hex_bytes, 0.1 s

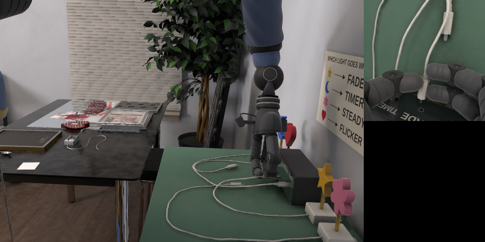R 227 366 809, -2 93 -37, -3 37 93, 3, tips 0 -13 158, 15 11 160, -15 13 160. Camera 402, 1 26 96, 100 -3 0

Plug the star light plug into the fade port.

7E97FA7F57E382A7CFFFF800800800800800800800800800
